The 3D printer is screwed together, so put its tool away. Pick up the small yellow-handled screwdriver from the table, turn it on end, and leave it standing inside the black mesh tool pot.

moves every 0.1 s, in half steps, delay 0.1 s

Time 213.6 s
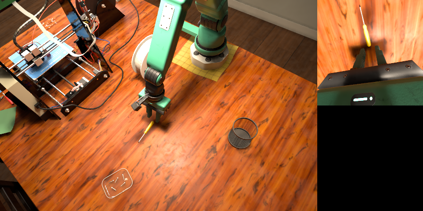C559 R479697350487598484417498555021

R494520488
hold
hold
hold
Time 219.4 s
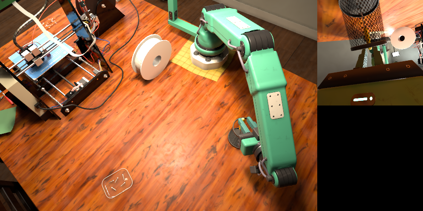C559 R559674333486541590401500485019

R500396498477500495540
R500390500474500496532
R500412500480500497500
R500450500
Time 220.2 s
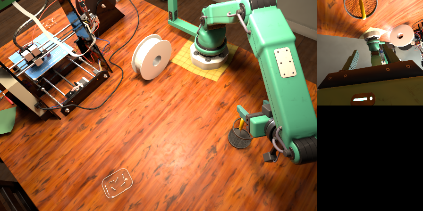C559 R559651333488558581401500485070

hold
hold
hold
hold
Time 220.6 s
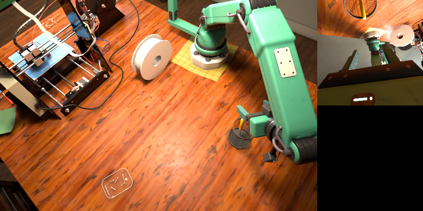C559 R559651333488558581401500485070

hold
hold
hold
hold
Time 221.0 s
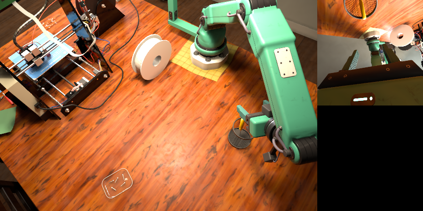C559 R559651333488558581401500485070

done
